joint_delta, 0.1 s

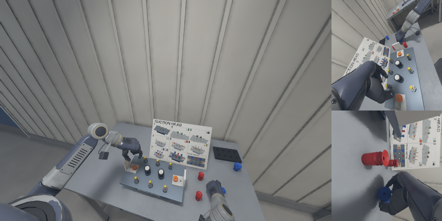R joints 87 22 -124 92 -30 -49 13, 469 -194 26, 34 -55 -76, 85 53 0, 27, tips 15 17 124, 15 75 126, 6 43 74, -9 40 66, -21 39 59. L joints 78 56 -72 102 84 -85 -44, 423 273 242, 0 0 -100, -50 87 0, 22, tips 15 -21 124, 15 -73 125, 6 -43 74, -10 -40 66, -21 -39 60. Torso joints 732. Base. Camera 119 23 765, 82 21 -54, 25 -97 0

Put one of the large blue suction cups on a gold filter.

R500500500500500500500494t500503500i500494500m500500500r500500500l500500500 L500500500500500500500499t500500500i500500500m500500500r500500500l500500500 B500500500
